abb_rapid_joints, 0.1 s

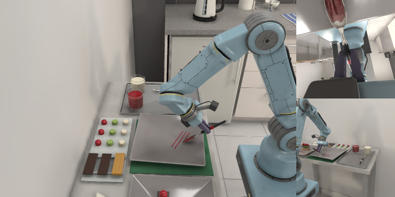R joints -3 21 -5 119 -28 100 -31, 348 3 86, -67 4 -74, -6 -100 0, 9. Torso joints 434. Camera 507 718 728, 6 -81 -58, -100 -6 -2
MoveAbsJ [-3.5,20.6,-5.1,118.9,-28.0,99.9,-30.6], vmax, fine, tool0;
g_MoveTo 9.3;
Set_torso [434.0];

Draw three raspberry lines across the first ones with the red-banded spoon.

MoveAbsJ [-4.1,21.1,-4.7,118.4,-27.5,100.1,-30.0], vmax, fine, tool0;
g_MoveTo 0.4;
